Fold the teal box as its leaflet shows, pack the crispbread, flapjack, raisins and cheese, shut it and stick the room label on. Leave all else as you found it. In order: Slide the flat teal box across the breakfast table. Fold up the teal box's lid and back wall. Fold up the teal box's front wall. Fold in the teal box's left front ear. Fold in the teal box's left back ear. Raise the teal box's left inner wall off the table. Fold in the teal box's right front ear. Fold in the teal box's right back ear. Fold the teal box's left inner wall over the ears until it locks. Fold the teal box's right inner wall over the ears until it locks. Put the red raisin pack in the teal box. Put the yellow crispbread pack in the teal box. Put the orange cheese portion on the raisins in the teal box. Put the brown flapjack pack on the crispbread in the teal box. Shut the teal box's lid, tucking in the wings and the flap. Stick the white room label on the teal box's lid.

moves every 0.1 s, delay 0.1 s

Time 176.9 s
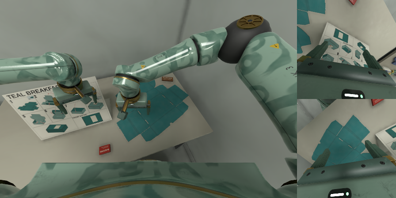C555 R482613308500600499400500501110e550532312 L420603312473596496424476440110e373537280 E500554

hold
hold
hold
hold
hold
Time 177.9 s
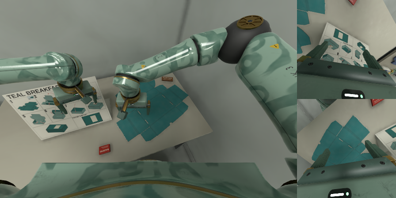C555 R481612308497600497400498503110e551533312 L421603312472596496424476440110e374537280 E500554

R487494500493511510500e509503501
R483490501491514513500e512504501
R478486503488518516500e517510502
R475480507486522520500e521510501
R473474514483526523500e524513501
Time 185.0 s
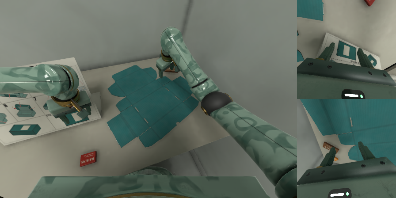C555 R527604368511596526422524442070e558579300 L425604301473596496424476440069e373534275 E500554

R523520521500500500460 L544517523500501500460
R522519520500500500466 L543517522500501500468
R520519519 L543516522
R516520514 L540518521
R510519509 L534520518501500499500
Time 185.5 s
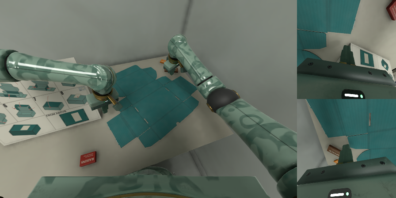C555 R538616378511596524422524442000e563576300 L448614313471596495424474440000e398537299 E500554

R504518504 L522523510
R501517501 L510524504
R500511499 L502517501
hold
hold
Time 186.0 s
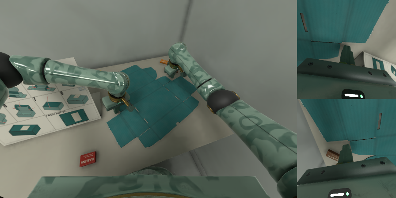C555 R540623379511596525422524443000e563578300 L455623316472596496424475440000e404544302 E500554

hold
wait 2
L501501500
L501502502
L502503503
L502503502
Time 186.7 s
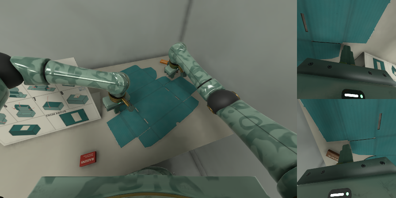C555 R540623379511596525422524443000e563578300 L455624317472596496424476440000e404544302 E500554

L501504501e500507500
L500505500
L499505499
L500504499
L500499499
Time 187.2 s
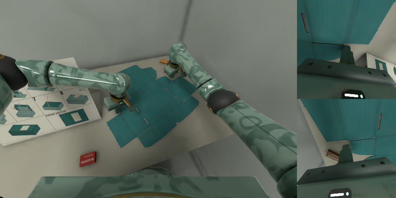C555 R540623379511596525422524443000e563578300 L455625317472596496424476440000e405546302 E500554

hold
L500500500
hold
hold
hold
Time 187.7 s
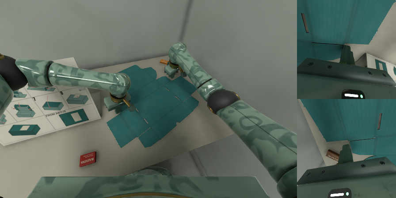C555 R540623379511596525422524443000e563578300 L455625317472596496424476440000e405546302 E500554

R500501500
R500503500
R501504500
R501504500
R500504500
R500505499
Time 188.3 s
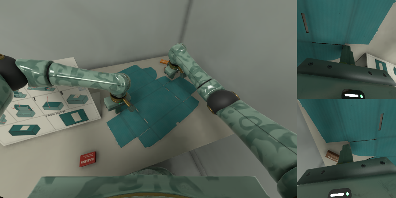C555 R540625379511596525422524443000e563578300 L455625317472596496424475440000e405546302 E500554

R500505499
R500504500
R499504500
R500504500
R500505499
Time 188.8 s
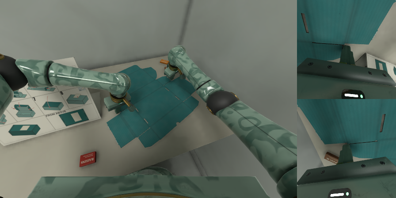C555 R540627379511596525422524443000e563579299 L455625317472596496424476440000e405546302 E500554

R500505499
R500499500
hold
hold
R500500499
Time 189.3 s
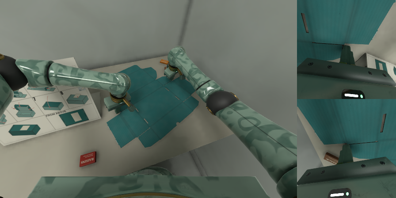C555 R540628379511596525422524443000e563579299 L455625317472596496424475440000e405546302 E500554

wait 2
R506500493500501500500 L501500494500501500500
R511501487501502500500 L501500489500502500500
R514501479500504500500 L502500487500504500500
R514501474500506500500 L502500489500505500500
R515501471500507500500 L501500491500506500500
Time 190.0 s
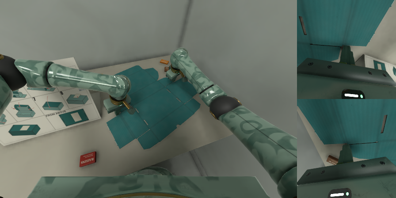C555 R543628374512596526420524445000e568584296 L456625314472596497422476443000e405546302 E500554

R516502468499507500500 L501500491500507500500
R517502466499508500500 L502500491500508500500
R517502465499508500500 L503500492500508500500
R517503465499509500500 L504500493500508500500
R517503465498509500500 L504500493500508500500
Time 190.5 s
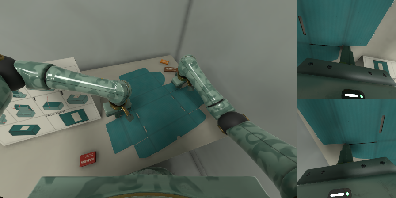C555 R551628357515596525413524457000e579596283 L457625310472596502415476454000e405546302 E500554

R517503466498509500500 L504500494499508500500
R516504465499509500500 L504500495499508500500
R515504467499508500500e516509479 L505500496499508499500
R514504468498508500500e522503482 L505500497500509499500
R513504470498508499500e527496487 L504500499500508500500
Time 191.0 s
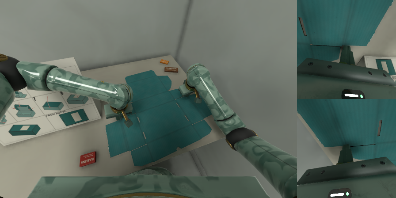C555 R559627340518596523407524471000e587601272 L459625307473596505409476467000e406547303 E500554

R511504471498508500500e529492489 L505500500500507500500
R510504474498507500500e529488491 L505500500500507500500
R509504476498506500500e527486493 L505500500500506500500
R508504480498505500500e524485495 L504500501500505500500
R506504483498504500500e520486497 L503500501500504500500
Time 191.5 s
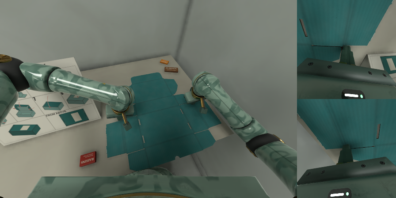C555 R563627329521596520405524481000e599597268 L460625307473596508406476478000e407548303 E500554

R504504489499503500500e512491498 L502500501500503500500
hold
hold
hold
Re496505497
